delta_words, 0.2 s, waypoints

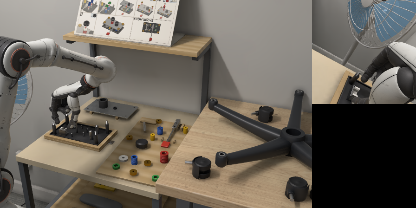R -360 720 1311, -16 99 -4, -90 -13 41, 22, tips 21 36 177, 22 97 178, 9 62 105, -14 57 93, -31 56 84. Base. Camera 785, 0 44 90, 100 -1 0

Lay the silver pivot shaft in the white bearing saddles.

R right 1 up 3 tipaway 0 open 1t500499500i500501500m500500500r500500500l501500500 B500500500
